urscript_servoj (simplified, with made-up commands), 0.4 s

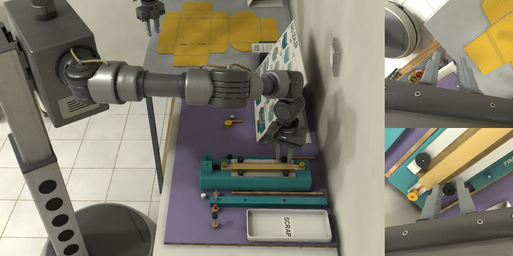R joints 97 45 -124 69 -64 15 -97, 575 -489 896, 0 0 -100, -55 84 0, 26. L joints -60 143 39 107 -54 14 71, 510 340 984, 0 0 -100, 99 11 0, 28. Torso joints 770. Base. Camera -154 -1331 1973, 33 68 -65, 88 -48 -6
right: servoj([1.6878, 0.7892, -2.1696, 1.2039, -1.1121, 0.2554, -1.7002])
right: rq_move(196)
left: servoj([-1.0410, 2.4980, 0.6828, 1.8699, -0.9353, 0.2455, 1.2310])
left: rq_move(189)
set_torso([0.770])
set_base([0.000, 0.000, 0.0000])

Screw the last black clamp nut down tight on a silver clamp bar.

right: servoj([1.7040, 0.7814, -2.2040, 1.2099, -1.0906, 0.2711, -1.8956])
right: rq_move(255)
left: servoj([-1.0375, 2.4976, 0.6833, 1.8692, -0.9372, 0.2494, 1.2300])
set_torso([0.769])
set_base([0.000, 0.000, 0.0003])
